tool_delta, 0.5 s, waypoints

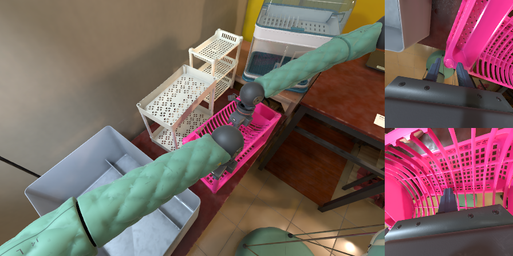R 166 674 450, -19 97 -17, 71 25 65, 0. L 79 613 240, 0 100 0, 62 0 78, 39. Base. Camera 904, -3 82 58, 100 3 0

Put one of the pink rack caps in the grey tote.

R500503514499499500500 L504501492500501500462 B500500500
